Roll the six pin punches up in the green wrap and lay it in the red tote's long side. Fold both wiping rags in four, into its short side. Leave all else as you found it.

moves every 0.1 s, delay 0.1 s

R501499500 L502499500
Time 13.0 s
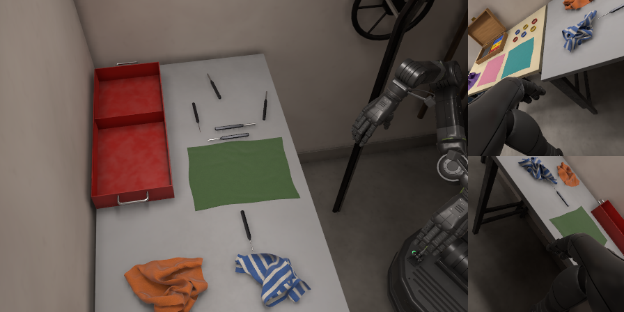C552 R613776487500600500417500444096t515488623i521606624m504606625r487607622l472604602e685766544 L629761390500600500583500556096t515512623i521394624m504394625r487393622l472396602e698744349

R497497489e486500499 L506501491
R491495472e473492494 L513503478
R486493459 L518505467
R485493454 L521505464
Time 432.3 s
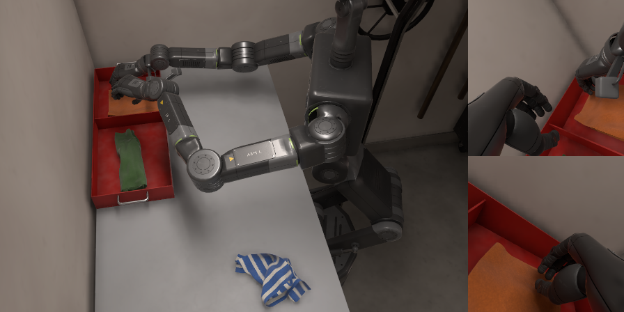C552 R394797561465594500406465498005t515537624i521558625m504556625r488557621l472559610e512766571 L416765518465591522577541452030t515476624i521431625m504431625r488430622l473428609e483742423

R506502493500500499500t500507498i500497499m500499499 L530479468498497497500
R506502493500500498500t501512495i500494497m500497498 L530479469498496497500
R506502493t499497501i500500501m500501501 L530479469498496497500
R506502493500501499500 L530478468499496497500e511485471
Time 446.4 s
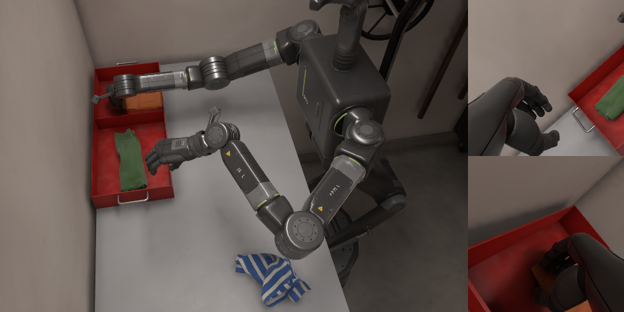C552 R391804548495600507445491583032t514524624i521570626m504571625r488571621l473572610e485760544 L452749437466594502594534495030t515476624i521431625m504431625r488430622l473428609e537733373

Rt501499501
hold
hold
Rt501503501i500493500m500495500r500495500l500496500
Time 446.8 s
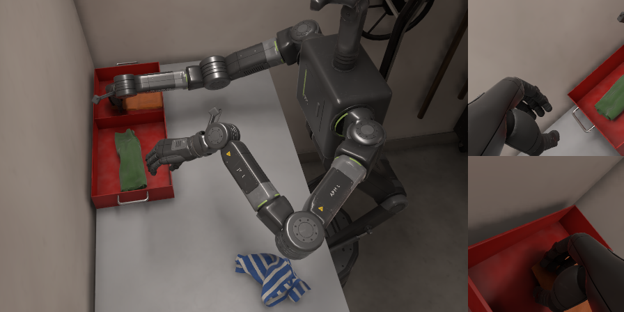C552 R391804548495600506445492583031t514524624i521570626m504571625r488571621l473572610e485760544 L452749437466594502594534495030t515476624i521431625m504431625r488430622l473428609e537733373

R501506502
Rt501504500i500493499m500495500r500495500l500495499
R501506503500501499500t502506500i500493500m500495500r500495500l500495499
Ri500494500m500495500r500495500l500495500
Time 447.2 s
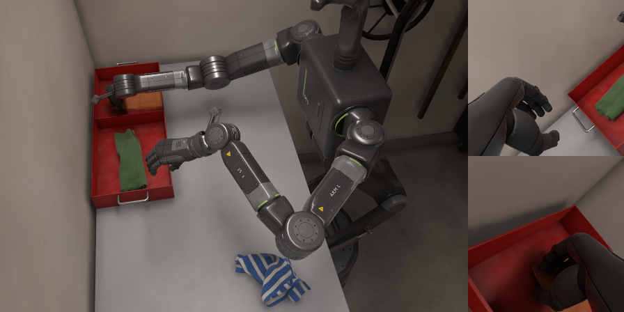C552 R391804548495600506445492583023t513525625i521562625m504565625r488565622l473567609e484759543 L452749437466594502594534496030t515476624i521431625m504431625r488430622l473428609e537733373

Rt502506500i500495500m500495500r500495500l500495500
R501506503500500500500t501507500i500493500m500494500r500495500l500495500
R501506503500500499500t501508500i500494500m500495500r500495500l500495500
R501506504500500499500t502508499i500493499m500494499r500495500l500495500
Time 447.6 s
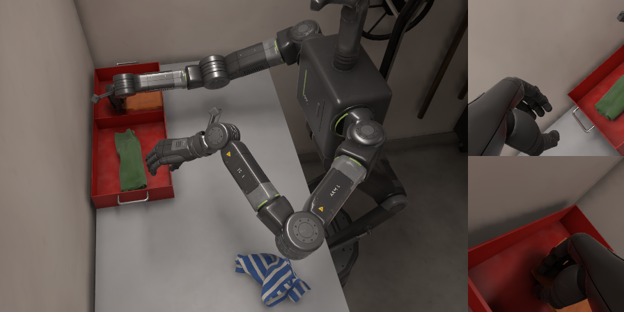C552 R391804548496600505445494584012t514529625i521555626m504558626r488558622l472560609e484759543 L452749437466594502594534496030t515476624i521431625m504431625r488430622l473428609e537733373

Rt501510499i500492499m500494500r500495500l500495500
Rt501510499m500495500r500495500l500495500
R501506503500500499500i500496499m500495500r500495500l500495500
Rt501509499m500493499r500495500l500495500
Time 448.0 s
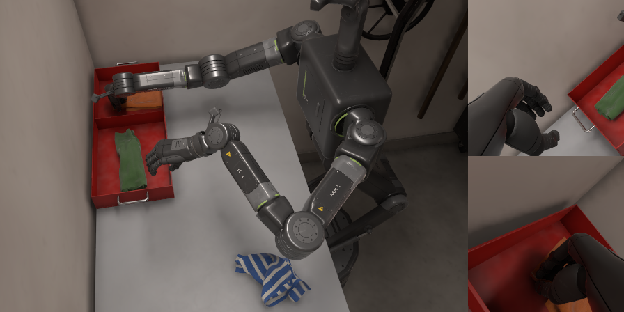C552 R391804548496600504445494583002t514534626i521549625m504553626r487552622l472554609e484758543 L452749437466594502594534496030t515476624i521431625m504431625r488430622l473428609e537733373

R502506503t501510499r500495500l500495500
Rt501513496i499497499m501497498r500496500
Rt503530489i498487495m501492496
Rt506543478i497478490m502488493
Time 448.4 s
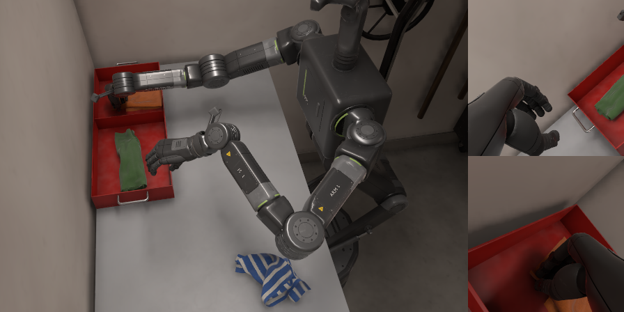C552 R391804548497600504445495583000t515535626i521550626m504551626r487547622l472550609e484758543 L452749437466594502594534496030t515476624i521431625m504431625r488430622l473428609e537733373

Rt506547474i497476488m502486493
Ri498477488
hold
Rt507548474
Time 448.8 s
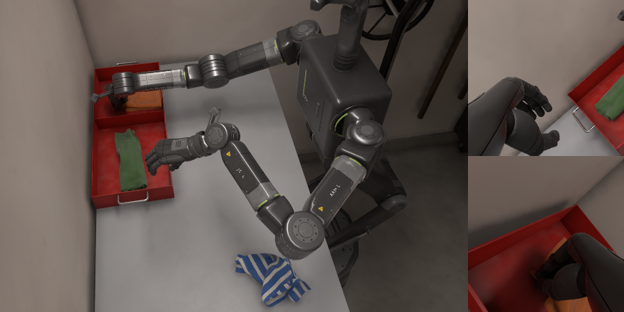C552 R391804549497600504445495583000t514536626i521549625m501550626r487547622l472549609e484758543 L451749437466594502594534495030t515476624i521431625m504431625r488430622l473428609e537733373

hold
Ri497476487
Rm504486493
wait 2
R503499503
R504493503500499500500
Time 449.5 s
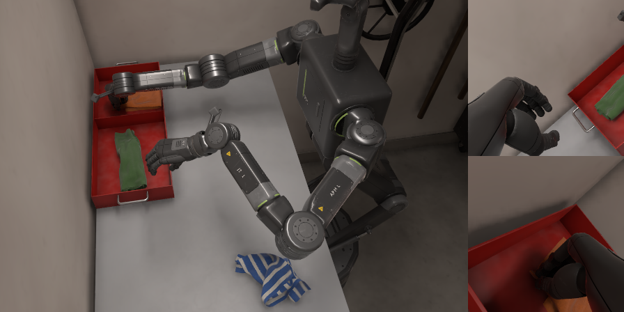C552 R391804549497600505445495584000t515537626i522550626m502551627r487547622l472549609e484758544 L451749437466594502594534496030t515476624i521431625m504431625r488430622l473428609e537733373

R505488504500498501500m503485492
R505484503501498501500
R505482503501498500500
R505483502501498500500
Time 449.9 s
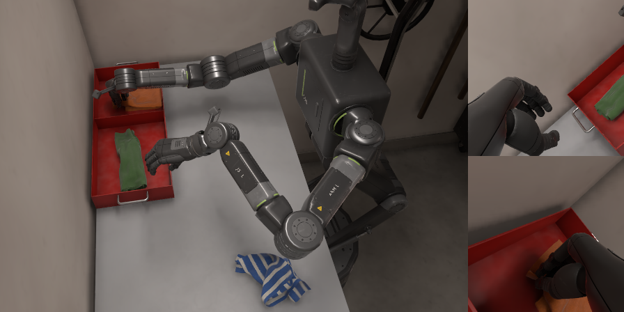C552 R392799550496600505443493582000t515537626i522550626m503551627r487547622l472549609e485762547 L451749437466594502594534495030t515476624i521431625m504431625r488430622l473428609e537733373

R504484503
R504485503500499501500
R503489502
R502495501500499500500
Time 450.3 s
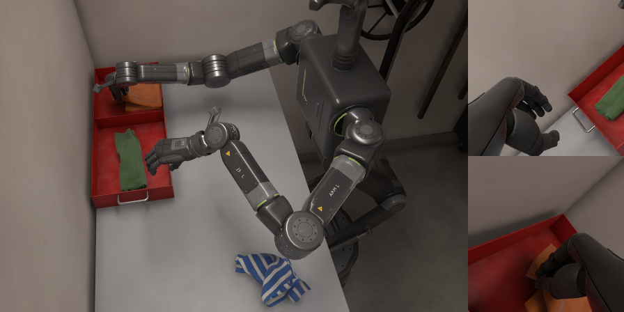C552 R394793551495600506442493581000t515537626i522550626m503551627r487547622l472549609e486763549 L451749437466594502594534495030t515476624i521431625m504431625r488430622l473428609e537733373

R501499500
hold
hold
hold
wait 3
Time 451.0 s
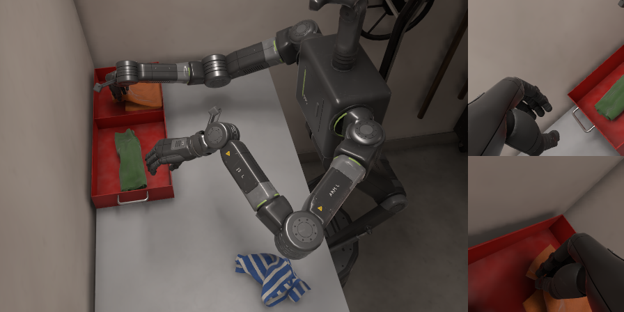C552 R393793551496600506441493581000t515537626i522550626m503551627r487547622l472549609e486763549 L451749437466594502594534495030t515476624i521431625m504431625r488430622l473428609e537733373

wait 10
R502496501500499500500
R507486504501494501500
R513474508501488502500
R516467511501484502500e509513530
R516466511501483502500e507507530
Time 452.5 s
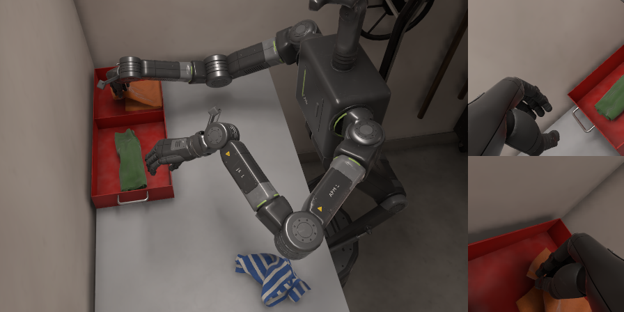C552 R396787553493600506433491574000t515537626i522550626m503551627r487547622l472549609e489767557 L451749437466594502594534495030t515476624i521431625m504431625r488430622l473428609e537733373

R516466511502483501500
R516466510502483501500
R515466509501484502500
R515466507501484502500
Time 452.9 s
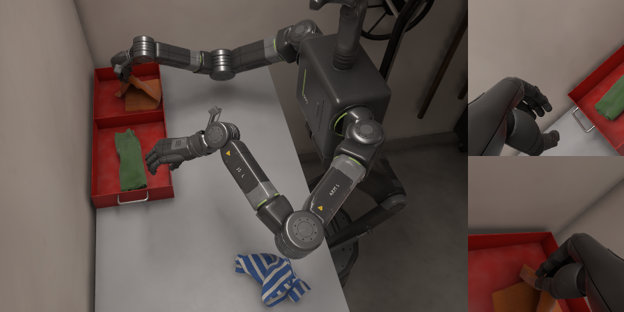C552 R403773557489599507418487555000t515537626i522550626m503551627r487547622l472549609e492768567 L451749437466594502594534495030t515476624i521431625m504431625r488430622l473428609e537733373

R515468506501483502500
R514469504500482502500
R514471503500482503500
R513470502500482503500
